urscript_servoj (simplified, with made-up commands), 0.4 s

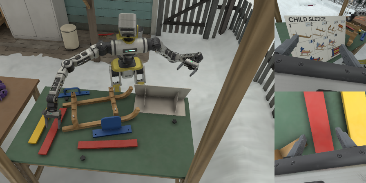R joints 68 67 -86 48 -82 43 -6, 524 -630 52, 47 -13 -87, -27 -96 0, 80. L joints -21 40 59 108 124 -90 121, 317 404 264, 59 -78 -19, -80 -60 -3, 110. Torso joints 334. Base. Camera 1550 -228 1318, -70 15 -69, 18 98 2
right: servoj([1.1940, 1.1700, -1.5032, 0.8320, -1.4294, 0.7589, -0.1119])
right: rq_move(70)
left: servoj([-0.3640, 0.7051, 1.0230, 1.8780, 2.1641, -1.5660, 2.1172])
left: rq_move(0)
set_torso([0.334])
set_base([0.000, 0.000, 0.0000])

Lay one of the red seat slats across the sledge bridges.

right: servoj([1.1457, 1.1382, -1.4946, 0.7840, -1.3954, 0.7207, -0.1467])
set_base([0.000, 0.000, -0.0004])
